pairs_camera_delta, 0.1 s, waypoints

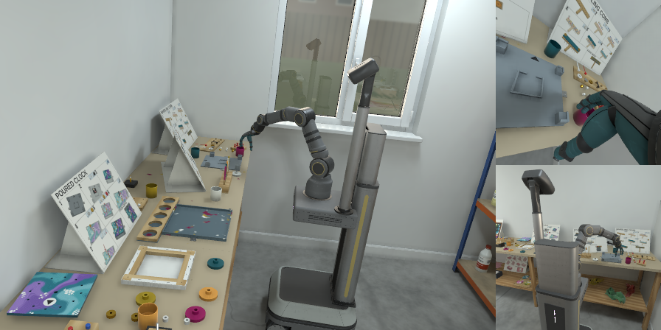R -11 -107 2377, -9 94 34, -71 -30 64, 72, tips 13 -3 105, 18 81 105, 3 82 105. Base. Camera 1625, 9 -94 -34

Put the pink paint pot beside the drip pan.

position x=+0 y=+0 z=+0 rotation rx=-0.1 ry=+0.0 rz=+0.0 thumb thumb_x=+0 thumb_y=+0 thumb_z=+0 index index_x=+0 index_y=+0 index_z=+0 | base forward=+3 left=-27 turn_left=+0.9
